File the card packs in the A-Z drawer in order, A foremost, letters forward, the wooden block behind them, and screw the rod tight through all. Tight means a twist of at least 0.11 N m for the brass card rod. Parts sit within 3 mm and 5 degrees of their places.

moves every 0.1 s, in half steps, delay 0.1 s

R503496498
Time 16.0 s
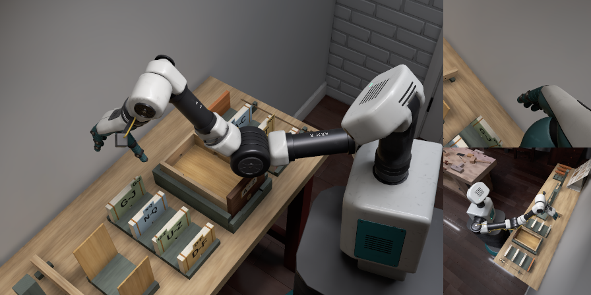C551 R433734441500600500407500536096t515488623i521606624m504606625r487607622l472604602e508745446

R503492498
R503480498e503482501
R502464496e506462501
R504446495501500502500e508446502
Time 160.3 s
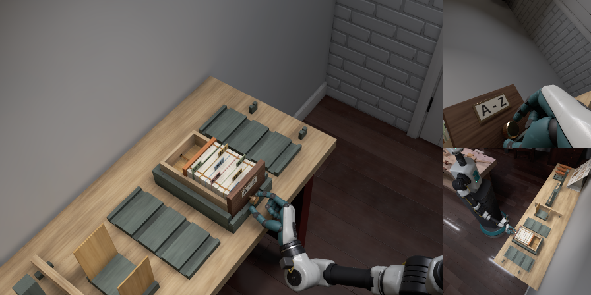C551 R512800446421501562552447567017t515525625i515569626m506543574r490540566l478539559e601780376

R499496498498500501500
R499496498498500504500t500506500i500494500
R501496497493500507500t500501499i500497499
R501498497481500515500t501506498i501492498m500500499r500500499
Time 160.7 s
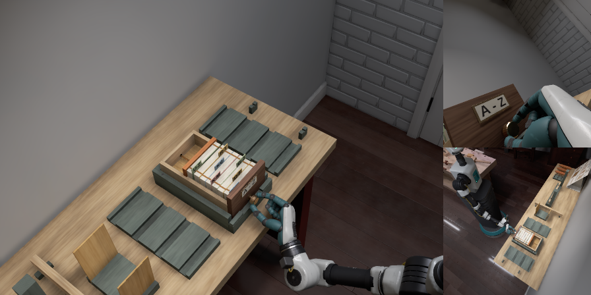C551 R513800446421500562553449568011t515529625i515565626m506544574r490540566l478539559e601780376

R499498498465500527500t502511497i502487496m500500497r500500497l501500497
R501498497440500546500t502515496i502485495
R501498497419500563500m500500497r500500497
R501496497411500571500m500500497r500500497l501501498
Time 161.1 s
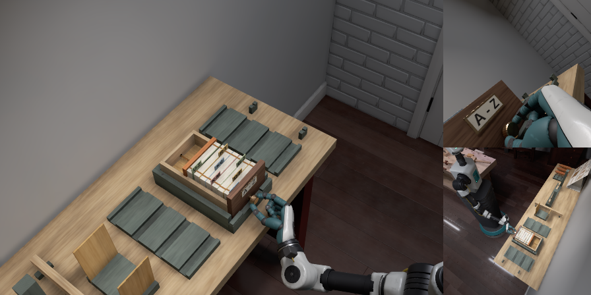C551 R512800446421500562561484578009t514529624i515563625m506544572r490540564l479539557e602781372

R501498497411500571500t502515496m500500497l501501498
R501498497414502569500m500500497r500500497l500501498
R501498497416502565500
R501498497419500563500t503515496m500500497r500501497l500500498
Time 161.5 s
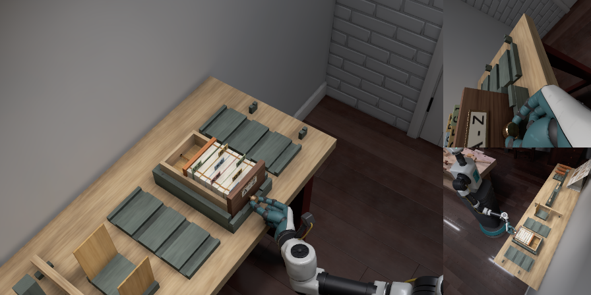C551 R512800446421500562551557565009t514529624i515563625m507544568r490540560l479540554e605783365

R502498499419500563500
R502498499419500563500t504515496m500500497r500501497l500501498
R501498497418500564500
R501498497416500565500
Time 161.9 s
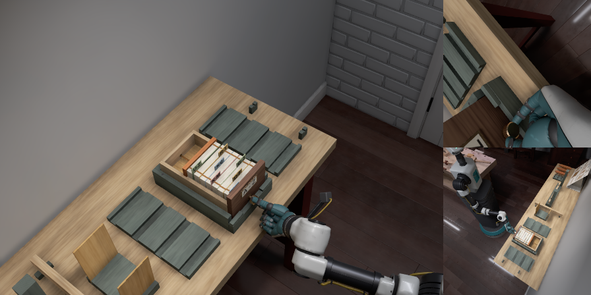C551 R512800446422499562510598514009t514529624i515563625m507544564r490541557l478541552e611783369

R501498497415500566500m500501498r500501499l500501499
R502498499413500567500
R502498499419498563500
R502498499431498555500
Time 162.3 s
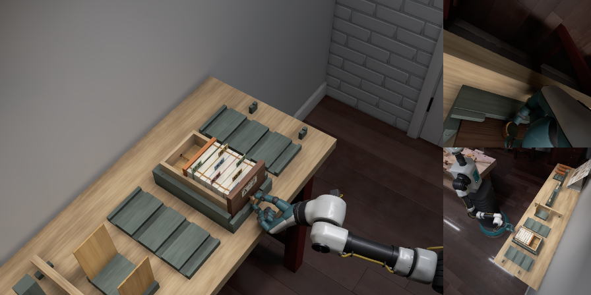C551 R512799446422499562471589465010t515529624i515563625m507545562r490542556l478542551e621781380

R502500499438500548500
R502500499446500542500
R503500498467500526500
hold
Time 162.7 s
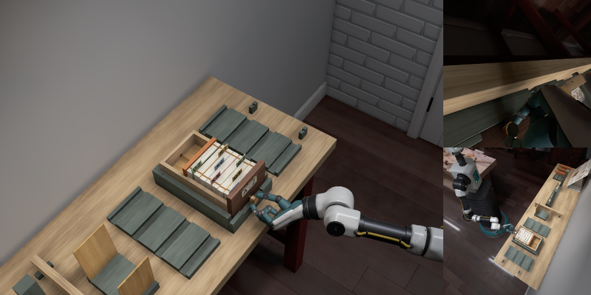C551 R512799446422499562448556435010t515529624i515563625m507545562r490542556l478542551e630776391

hold
Rt503514496i502487496r500501500
R501498497502500496500t501507498i501494498
R501498497509500492500t500499500i500501500r500499500
R501500497527500479500t500498500i500502500r500499500
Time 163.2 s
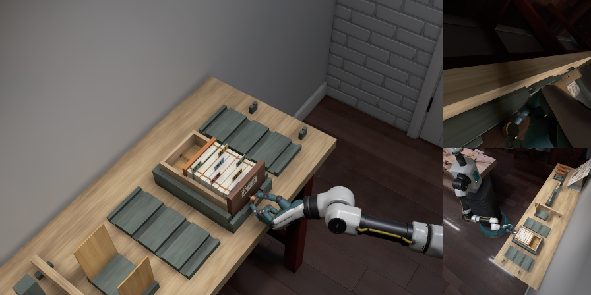C551 R512799446422500562448554434011t514529624i515564625m507545562r490543556l478542551e631775392

R501498497545500464500t500496500i500504500
R499496498559500455500
R499494498569500445500i500502500
R499496498579500438500m500499504r500499502l500499501
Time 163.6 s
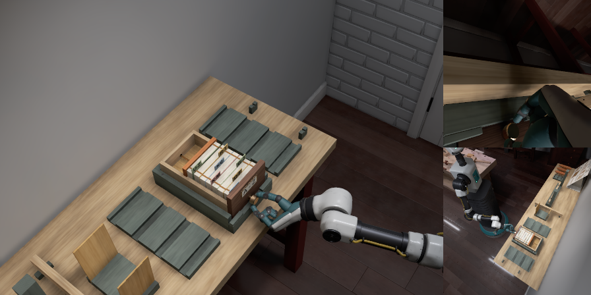C551 R513800446421500562465583456017t514525624i515568625m507545562r490542556l478542551e624780383

R499496498584502432500t501500500i500501500m500498507r500499506l501498505
R499496498586502431500m500498507l501497504
R499496498584502432500m500500503l501499505
R499496498584502435500m500500502r500500502l500500503
